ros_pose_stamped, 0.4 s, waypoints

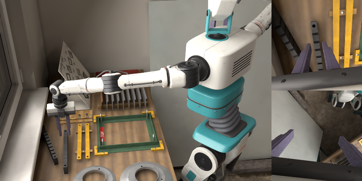R 256 -358 411, 0 0 -100, 0 100 0, 128. L 547 538 75, 0 0 -100, -61 -79 0, 31. Base. Camera -627 1291 1135, 58 -63 -52, -74 -67 -1
right_pose: {position: {x: 0.2563, y: -0.3582, z: 0.4112}, orientation: {x: 0.001, y: 1.000, z: 0.001, w: 0.001}}
right_gripper: {position: 0.1280}
left_pose: {position: {x: 0.5470, y: 0.5381, z: 0.0748}, orientation: {x: 0.947, y: -0.322, z: 0.003, w: 0.001}}
left_gripper: {position: 0.0311}
base: {forward: 0.0000, left: 0.0000, turn_left: 0.000}

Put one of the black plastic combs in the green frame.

right_pose: {position: {x: 0.2564, y: -0.3583, z: 0.4112}, orientation: {x: 0.001, y: 1.000, z: 0.000, w: 0.001}}
left_pose: {position: {x: 0.4958, y: 0.5795, z: 0.0476}, orientation: {x: 0.946, y: -0.325, z: -0.003, w: -0.002}}
base: {forward: -0.0003, left: 0.0000, turn_left: 0.000}
